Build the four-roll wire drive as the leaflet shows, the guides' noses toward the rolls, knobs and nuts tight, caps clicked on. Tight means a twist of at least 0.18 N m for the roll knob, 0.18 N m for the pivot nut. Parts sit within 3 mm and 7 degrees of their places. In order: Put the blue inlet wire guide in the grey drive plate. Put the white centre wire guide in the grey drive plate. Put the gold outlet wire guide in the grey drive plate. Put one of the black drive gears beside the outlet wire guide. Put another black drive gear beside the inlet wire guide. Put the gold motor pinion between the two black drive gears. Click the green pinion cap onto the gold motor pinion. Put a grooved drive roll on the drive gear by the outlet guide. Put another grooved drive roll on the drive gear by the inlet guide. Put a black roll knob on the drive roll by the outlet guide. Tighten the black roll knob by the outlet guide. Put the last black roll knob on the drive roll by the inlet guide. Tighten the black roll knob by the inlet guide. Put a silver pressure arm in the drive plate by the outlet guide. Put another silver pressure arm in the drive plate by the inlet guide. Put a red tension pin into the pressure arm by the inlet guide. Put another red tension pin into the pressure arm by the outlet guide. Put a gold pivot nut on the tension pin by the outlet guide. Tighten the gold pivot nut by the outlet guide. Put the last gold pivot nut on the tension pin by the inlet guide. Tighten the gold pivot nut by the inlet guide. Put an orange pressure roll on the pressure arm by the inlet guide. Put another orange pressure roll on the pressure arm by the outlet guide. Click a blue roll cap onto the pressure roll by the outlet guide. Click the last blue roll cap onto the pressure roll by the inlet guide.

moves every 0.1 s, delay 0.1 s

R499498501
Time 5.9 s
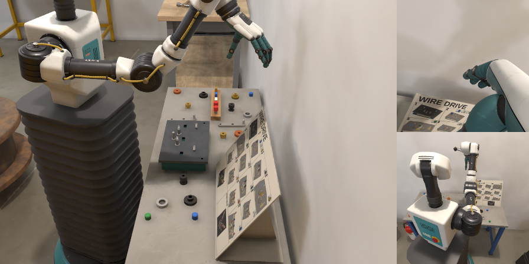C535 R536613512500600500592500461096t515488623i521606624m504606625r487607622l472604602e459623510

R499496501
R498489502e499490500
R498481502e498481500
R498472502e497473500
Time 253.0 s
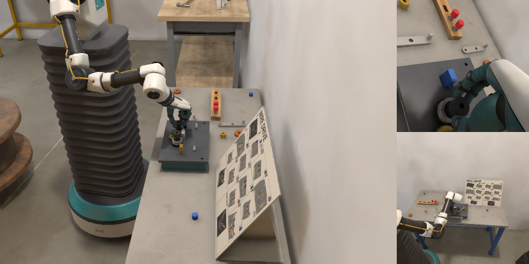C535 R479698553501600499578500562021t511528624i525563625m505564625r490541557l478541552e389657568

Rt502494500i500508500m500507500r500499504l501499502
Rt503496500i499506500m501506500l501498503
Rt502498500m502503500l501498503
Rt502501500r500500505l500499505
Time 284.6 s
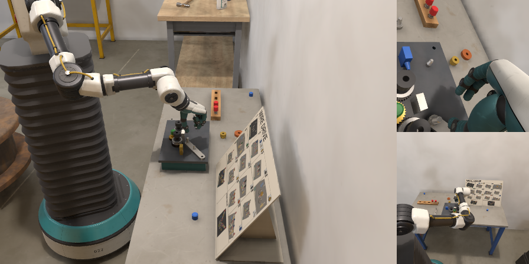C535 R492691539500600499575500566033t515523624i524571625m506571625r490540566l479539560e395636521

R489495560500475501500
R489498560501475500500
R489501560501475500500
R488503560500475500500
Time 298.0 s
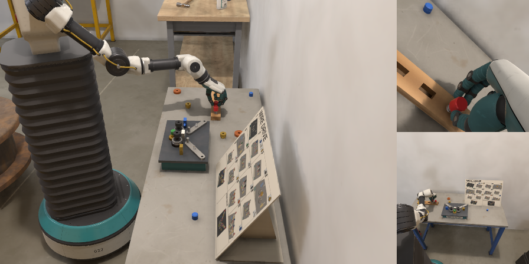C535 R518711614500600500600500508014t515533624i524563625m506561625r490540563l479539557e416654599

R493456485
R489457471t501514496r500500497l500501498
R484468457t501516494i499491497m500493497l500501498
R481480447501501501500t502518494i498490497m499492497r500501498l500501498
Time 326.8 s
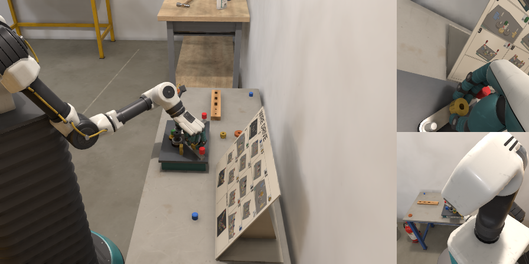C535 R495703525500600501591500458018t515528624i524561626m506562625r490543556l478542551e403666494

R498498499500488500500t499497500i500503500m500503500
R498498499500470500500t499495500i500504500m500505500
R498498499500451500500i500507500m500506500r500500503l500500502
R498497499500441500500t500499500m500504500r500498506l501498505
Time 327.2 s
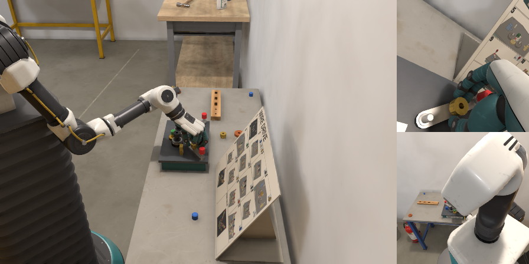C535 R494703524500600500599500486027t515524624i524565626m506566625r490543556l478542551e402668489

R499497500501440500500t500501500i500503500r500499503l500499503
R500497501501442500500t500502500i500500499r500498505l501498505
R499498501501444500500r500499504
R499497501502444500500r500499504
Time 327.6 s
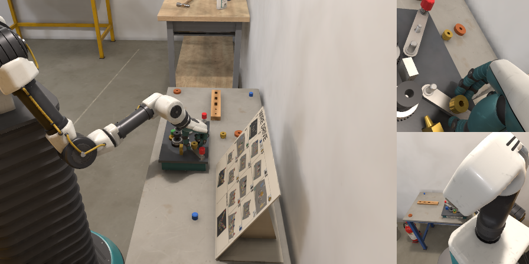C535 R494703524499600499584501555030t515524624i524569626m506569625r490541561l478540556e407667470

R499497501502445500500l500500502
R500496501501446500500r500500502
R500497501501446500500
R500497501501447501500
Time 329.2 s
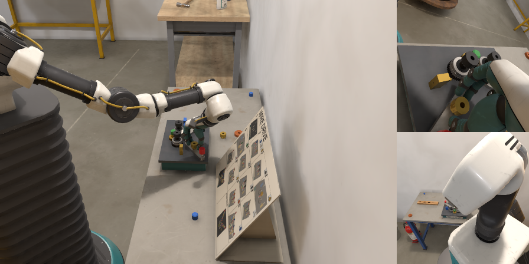C535 R494703524499600500433499574029t515525624i524569625m506569625r490541566l478539559e439639489

R498498500500507500500t500505500m500495500
R498499500500511500500t500501500m500499500
R499499499499522499500t501507498i499498500m500497499r500500499l500500499
R498499499499533499500t501513496i499495499m500494498r500500497l501500497
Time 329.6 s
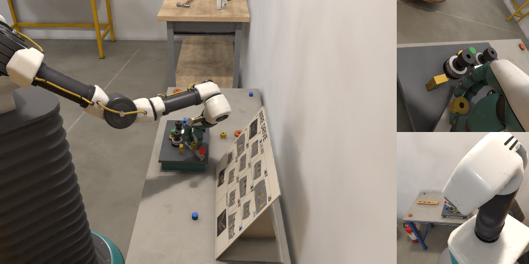C535 R494703525499600500442499582022t515529625i524566625m506565626r490541566l478539559e437642486

R497498499500540500500t502518494i499492498m499491496
R497498500501545500500t502516495r500500497l501501497
R498498500501550500500t503516495i499491497m499490496r500500497
R498498500500553499500l500500498
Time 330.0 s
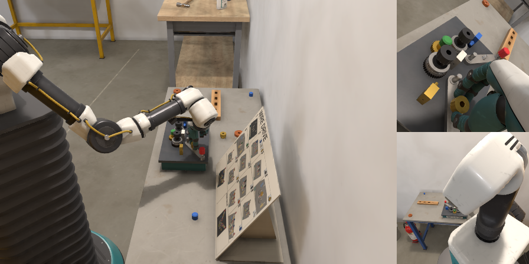C535 R494703524499600499495501600018t514532624i524565625m506564625r490540562l479540556e428654471

R498498500500554499500r500500497l500500498
R498498501500554499500
R499498501500554499500i498492498r500501497l500501498
R499498501500556499500
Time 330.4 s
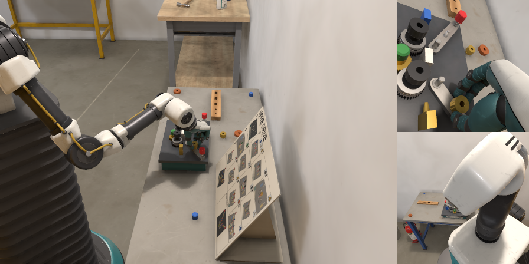C535 R494703524499600500564500577018t514532624i524565625m505564625r490540559l479540554e414663464

R499497500500557499500t503515496m501493498r500501498l500501498
R500498500499558499500r500501498
R500498500498560499500t502514496
R500498501498562499500t501513496i498492498m500494498r499501499
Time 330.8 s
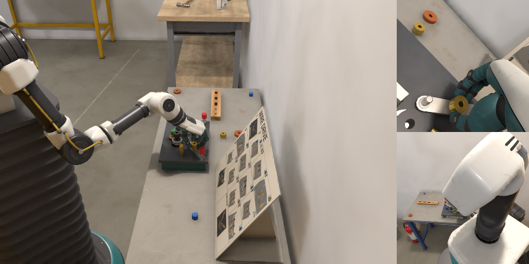C535 R494703524500600502600500509018t516531624i524565625m506563625r490542557l478541551e402669478

R500497501498548499500t500512496i499494498m500496498
R500497500499525499500t500511497i499495499r500501499
Rt501510498m500497499
R499497499499501500500t502511497i499496499
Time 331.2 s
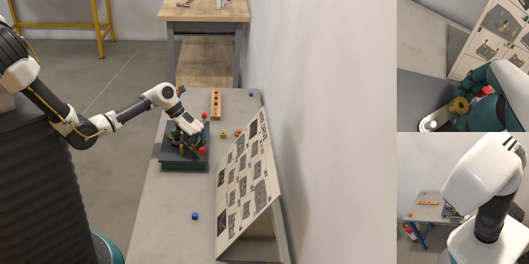C535 R494703525501600501590500457019t514530624i524564625m506563625r490543556l478541551e402667493

hold
Rt502510497i499497499m500498499
R500498500t501506498i499498499
R500498500500498500500t500502500i500499500m500499500
R499498500500496500500t500499500i500501500m500501500
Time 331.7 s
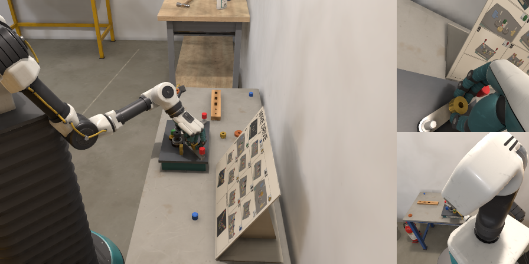C535 R494703524501600500590500457019t515529624i524565625m506563625r490543556l478541551e403666494

R499498500500493500500t500497500i500503500m500504500
R499498500499486500500t500497500i500505500m500505500
R499498500500467500500i500503500
R498499500500449500500t500498500i500501500r500499502l500499502
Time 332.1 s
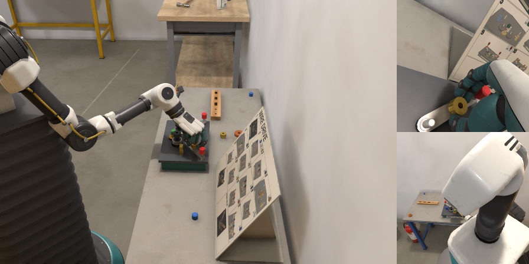C535 R494703524501600500594500466026t515526625i524568625m506567625r490543556l478541551e402667492

R498498499500441500500t500499500m500501500r500498504
R499497500501441500500r500499503l501498505
R499497501501442500500r500499506
R499498501501443501500
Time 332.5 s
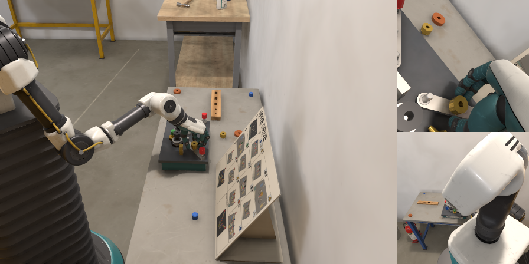C535 R494703524500600500592500539029t515524625i524569625m506569625r490541559l478540554e404668474

R499498501501445501500r500499504l500500502
R500498501501446501500l500500502
R499498501501446501500r500500502
R499497501501447501500l500500502
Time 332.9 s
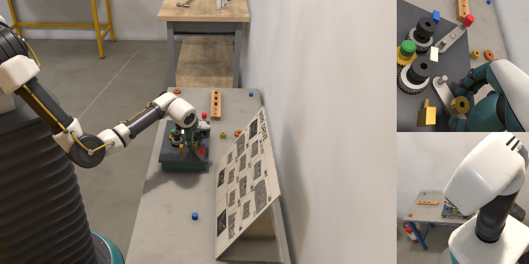C535 R494703524499600499539501592029t514524625i524569625m506569625r490540564l479539558e417661464

R499497501501447501500
R499497500501452501500
R499497501501460501500
R498497501500466501500
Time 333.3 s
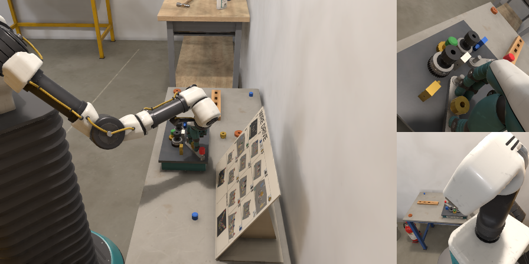C535 R494703524499600499470501595029t514524625i524569625m506569625r490540566l478539560e431651475

R498497500500469500500
R497497500500479500500
R497497500500490500500
hold
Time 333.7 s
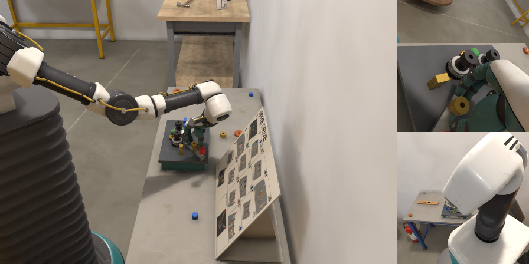C535 R494703525499600499434500575029t514524625i524569625m506569625r490540566l478539560e439640489

hold
hold
R499497500499502500500t501506500i500496500m500495500
R499498501500504500500
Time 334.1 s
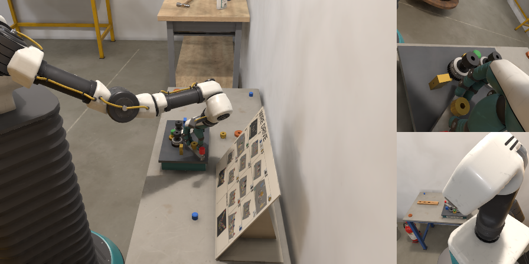C535 R494703524499600499433500574029t514524625i524569625m506569625r490540566l478539560e439639490

R498498500500507500500t500505500i500496500m500495500
R498499499500511499500t500504499i500499500m500499500
R498499499500522499500t501511497i499497499m500496498r500500498l501500498
R498499499500532500500t502516495i499494498m499493497r500500497
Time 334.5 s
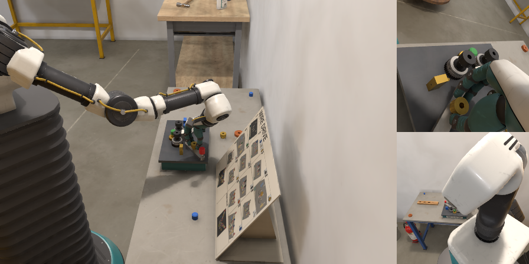C535 R494703525499600499440500580021t515529625i524565625m506565626r490540566l478539560e437642486

R498498499500539500500l501500497
R498498500500544500500t503515496i499492498m500491497r500500497
R498498500500549499500r500500497l501500497
R498498501501552499500r500500497
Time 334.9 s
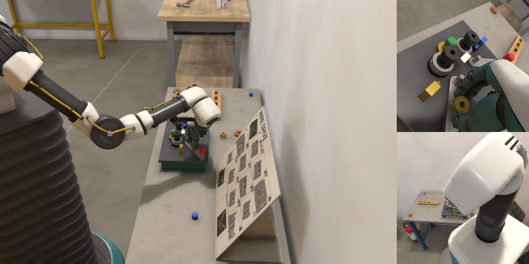C535 R494703524498600499486501599019t514531624i524565625m506565625r490540562l479539556e428653471

R498498500501553499500t503514496r500500497l500500498
R498498501501554499500t503512496i499493498m499493497r500500497l500500498
R498498501500555499500t503511497i499494499m499494498l500501498
R499498501499555499500t502509498i499495499r499501498
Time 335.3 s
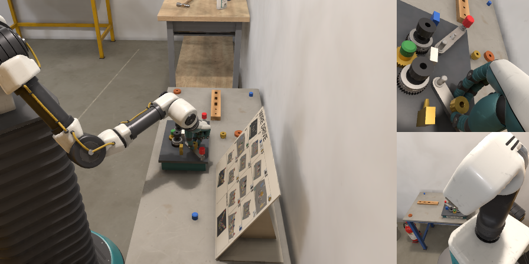C535 R494703524498600500547500588019t514531624i524565625m507565625r491540559l479539554e414663464

R499498500499556499500l500501499
R499498500499557499500m500495498l500501499
R499498500499559499500t502508498r500501499l500501499
R500498500499562499500t501507498i499496499m500496498r500502499
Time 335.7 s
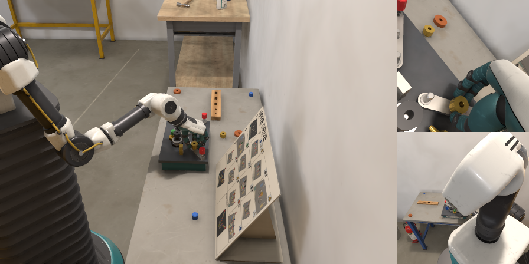C535 R494703524499600502598500521019t515531624i524565626m506564625r490541557l479541552e402669478

R499498501498551499500t501507498
R499497501498528499500m500498499
Rt502508498
Rt502509497i499495498
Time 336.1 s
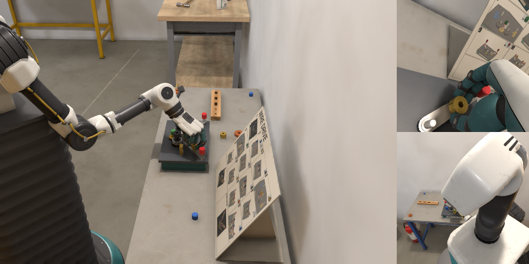C535 R494703524501600501590499457019t514530624i524565625m506563624r490543556l478541551e402667493

Rt503510497m500497499
Rt502508498i499496499m500498499
R500498500500498500500t501503500i500499500m500499500
R499498500500496500500t500499500i500501500m500501500
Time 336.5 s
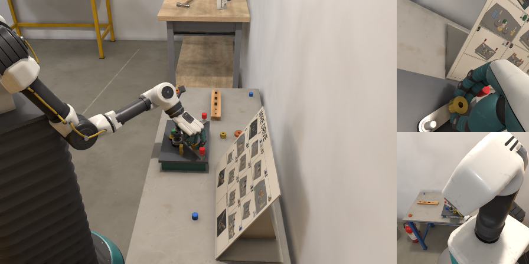C535 R494703524501600501590499457019t515530624i524565625m506563624r490543556l478541551e402667494

R499498500500493500500t500497500i500503500m500504500
R499498501500488500500t500497500i500504500m500505500
R499498501500470500500m500503500
R498499500500451500500t500498500r500500501l500500501
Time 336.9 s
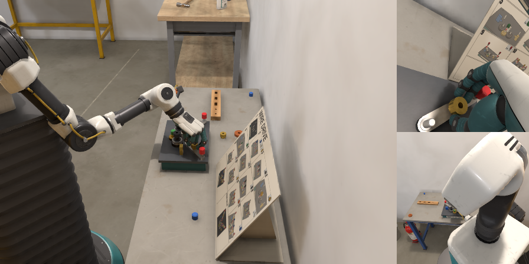C535 R494703524501600501593499463024t514527624i524567625m506565624r490543556l478541551e402667492

R498499499500442500500m500501500r500500503l500500503
R499498499501442500500m500501501r500499503l500499503
R499498500501444500500t501500500r500498506l501498505
R499498500501444500500l500499503
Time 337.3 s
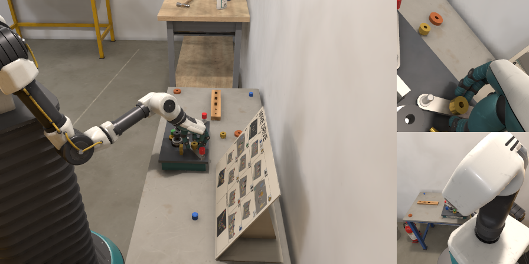C535 R494703524500600500594500535029t514525624i524569625m506568625r490542559l478541554e404669475

R499498501501445500500r500500504l500500503
R499497501501445501500r500500502l500500502
R499497501501446501500r500500502
R499497501501446501500
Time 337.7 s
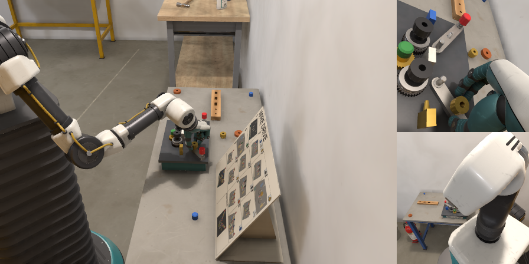C535 R494703524499600500543500590029t515525624i524569625m506568625r490541564l478540558e416662464

R499498501501446501500r500500501l501500501
R499497500501451500500
R498497501501458500500
R498497501500465501500
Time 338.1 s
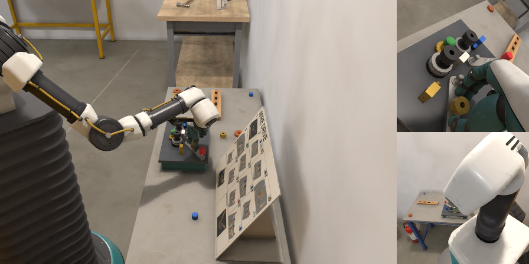C535 R494703524499600500473500596029t515525624i524569625m506568625r490541565l479539559e430652474

R498497501499467501500
R498497500500476500500
R497497500500488500500
hold
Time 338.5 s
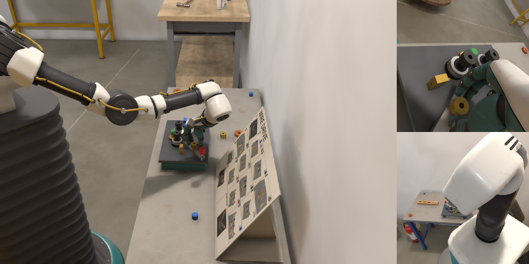C535 R494703525499600500434499575029t515525624i524569625m506568625r490541566l479539559e439640489

hold
hold
R498498500500502500500t500505500i500495500m500495500
R498498500500505500500
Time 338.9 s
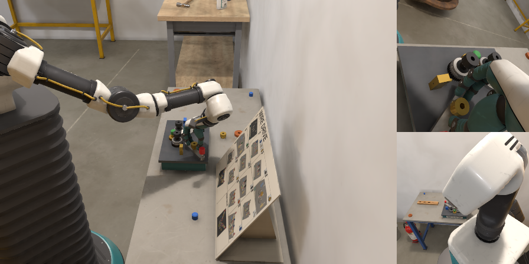C535 R494703524498600500432499574029t515525624i524569625m506568625r490541566l479539559e439639490

R499498500500507500500t500505500i500495500m500496500
R498499500500511499500t500504499i499500500m500499499
R499499500500522499500t501511497i499497499m500495498r500500498l500500498
R498499499500532500500t502517494i499493497m500492496r500500497
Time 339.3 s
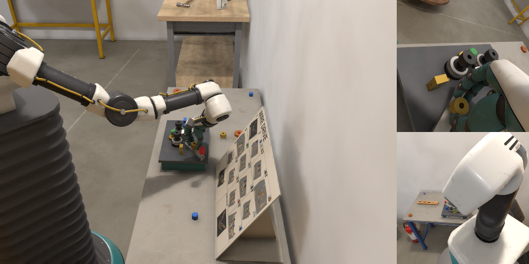C535 R494703525499600500440499580021t515528625i524564625m506565626r490541566l479539559e437642486

R498498499500539500500t502515495m500493497r500500497l501500497
R497498500500544500500t502516496i499491498m500491497r500500497
R498498500500549499500t502517495i498491498m500490497r500500497l501500498
R498498500501552499500t503518495r500500497l500500498
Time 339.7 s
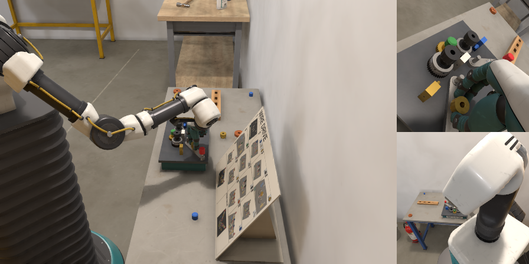C535 R494703524499600499478500598018t515531624i524564625m506564625r490541563l479540556e428654471

R498498500501553499500t503516495r500500497l500500498
R498498500500554499500t503513496i499493498m499492497l500500498
R499498501500555499500t503511497i499494498m499493497r500501497l500501498
R499498501500556499500t503509498i499495499m500494498l500501498
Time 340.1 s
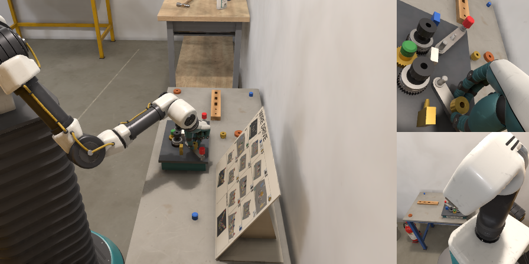C535 R494703524499600501547500588018t514531624i524564625m506564626r490540559l479540554e414663464

R499498500499557499500
R499498500499558500500t501509498r499501499l500501499
R499498500499560500500t501508498i499494498
R499498500498562499500t500507498i499496498m500495498r499502499
